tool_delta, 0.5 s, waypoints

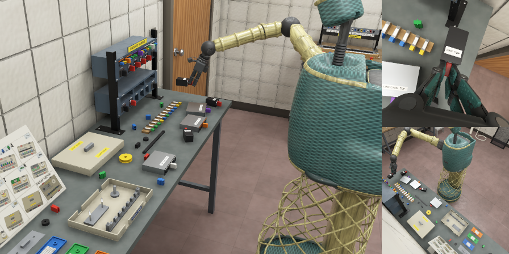R 41 842 2206, -36 93 9, 24 0 97, 11. Base. Camera 1851, 2 46 89, 100 -4 0

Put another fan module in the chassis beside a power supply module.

R602328544496499511489 B500500500
